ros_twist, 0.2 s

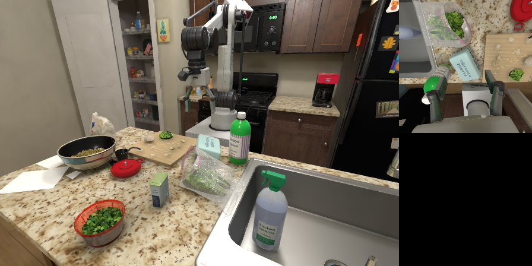R 105 -474 1158, 2 10 -100, -99 -12 -3, 90. Base. Camera 431 -1103 1344, -43 82 -37, 89 46 -1

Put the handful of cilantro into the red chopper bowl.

twist: {linear: {x: -0.235, y: 0.004, z: -0.069}, angular: {x: 0.02, y: -0.02, z: -0.44}}
gripper: {position: 0.090}
cmd_vel: {linear: {x: 0.000, y: 0.000}, angular: {z: 0.00}}
